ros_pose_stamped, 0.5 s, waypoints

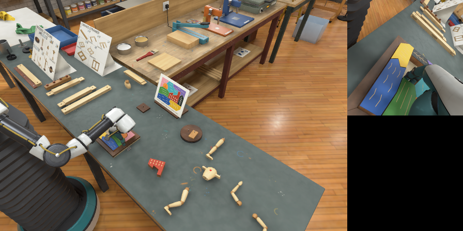R 388 -423 911, 3 0 -100, 18 98 0, 85, tips 15 -3 124, 24 98 125, 7 98 125, -10 43 56, -22 42 51. Base. Camera -101 -1113 1887, 59 39 -71, 55 -83 0
pose: {position: {x: 0.3878, y: -0.4234, z: 0.9114}, orientation: {x: 0.090, y: 0.996, z: 0.001, w: 0.014}}
gripper: {position: 0.0855}
thumb: {thumb_x: 0.0150, thumb_y: -0.0028, thumb_z: 0.1244}
index: {index_x: 0.0241, index_y: 0.0977, index_z: 0.1253}
middle: {middle_x: 0.0067, middle_y: 0.0976, middle_z: 0.1250}
ring: {ring_x: -0.0100, ring_y: 0.0430, ring_z: 0.0560}
little: {little_x: -0.0219, little_y: 0.0417, little_z: 0.0511}
base: {forward: 0.0000, left: 0.0000, turn_left: 0.000}

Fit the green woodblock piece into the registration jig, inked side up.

pose: {position: {x: 0.3876, y: -0.4237, z: 0.9179}, orientation: {x: 0.090, y: 0.996, z: 0.001, w: 0.014}}
gripper: {position: 0.0954}
thumb: {thumb_x: 0.0149, thumb_y: -0.0110, thumb_z: 0.1234}
index: {index_x: 0.0231, index_y: 0.1035, index_z: 0.1252}
middle: {middle_x: 0.0067, middle_y: 0.1042, middle_z: 0.1251}
ring: {ring_x: -0.0099, ring_y: 0.0417, ring_z: 0.0605}
little: {little_x: -0.0219, little_y: 0.0407, little_z: 0.0540}
base: {forward: 0.0000, left: 0.0001, turn_left: 0.000}
